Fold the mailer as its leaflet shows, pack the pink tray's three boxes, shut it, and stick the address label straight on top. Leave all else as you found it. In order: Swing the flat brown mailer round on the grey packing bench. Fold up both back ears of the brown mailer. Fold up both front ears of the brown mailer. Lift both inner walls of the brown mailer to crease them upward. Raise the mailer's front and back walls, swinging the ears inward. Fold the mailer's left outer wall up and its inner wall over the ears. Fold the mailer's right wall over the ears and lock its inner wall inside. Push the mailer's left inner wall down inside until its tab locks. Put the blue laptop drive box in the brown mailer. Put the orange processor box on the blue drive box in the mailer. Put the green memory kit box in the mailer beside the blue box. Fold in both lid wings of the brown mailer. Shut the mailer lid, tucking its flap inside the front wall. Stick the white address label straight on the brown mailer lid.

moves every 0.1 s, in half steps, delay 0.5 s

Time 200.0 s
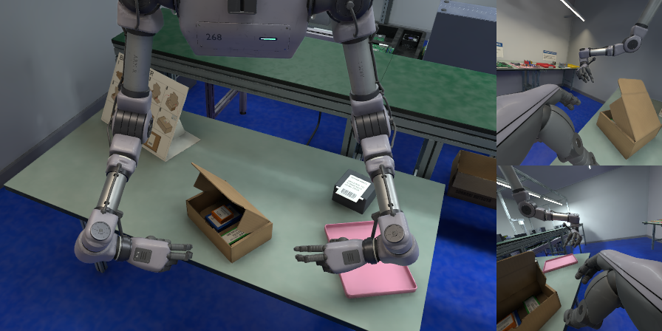C541 R461733433543565563589483457056t515511625i524582626m505582626r489540566l473538559e429669481 L553733439450565557583517553096t515512623i526394624m505394625r489460566l473462559e584667489

B511496543
B509497537
B507498529
B506498522
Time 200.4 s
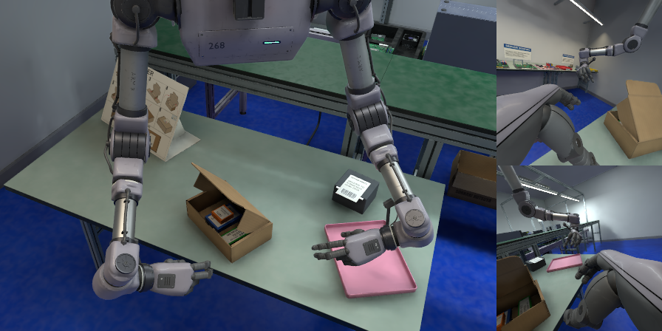C541 R473733420530565570595483475056t515511625i524582626m505582626r489540566l473538559e432669460 L563733443440565547571517568096t515512623i526394624m505394625r489460566l473462559e583667499

B504498514
hold
hold
hold
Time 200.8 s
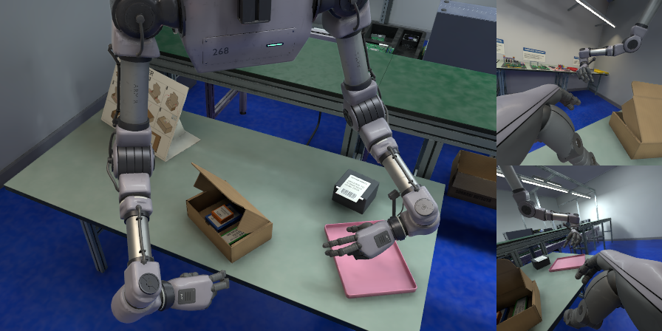C541 R482733413522565573597483486056t515511625i524582626m505582626r489540566l473538559e437669449 L568733446435565540563517576096t515512623i526394624m505394625r489460566l473462559e582667504

hold
hold
R494504515508504508500 L493508521
R484508530516510518500 L487516545499502502500
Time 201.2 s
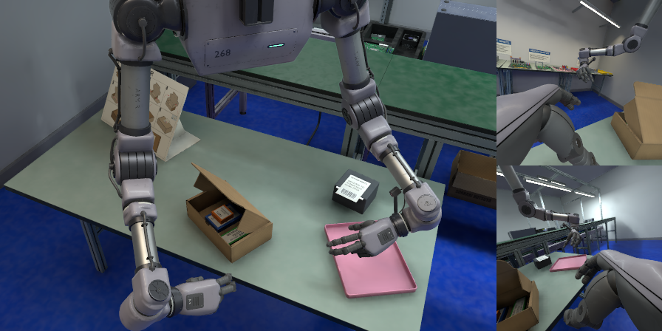C541 R484733412520565574598483488056t515511625i524582626m505582626r489540566l473538559e438669446 L569733447434565538561517577096t515512623i526394624m505394625r489460566l473462559e582667505

R476512550525518528500 L477524573497504503500
R472512560530524535500 L470528589494506504500
R468512567533526539500 L462530601489506504500
R471508566533526539500 L459526598488504503500
R474504565533528539500 L457522599486504502500
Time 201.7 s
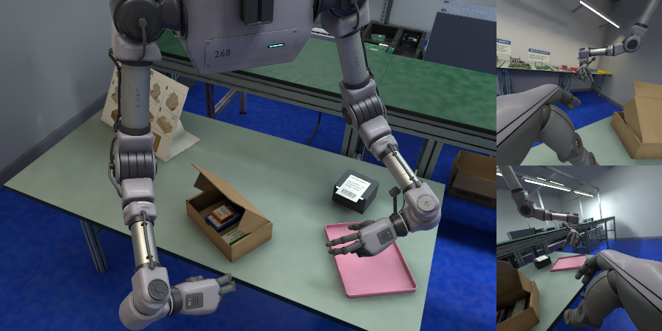C541 R483733414519563576598487486056t515511625i524582626m505582626r489540566l473538559e436670449 L568734450434565538561517577096t515512623i526394624m505394625r489460566l473462559e581667508

R474500565532528536500 L455518598482504501500
R474498565531530538500 L450514598478504499500
R476496564531532538500 L448510597477504498500
R477492562532532536500 L447506597473502497500
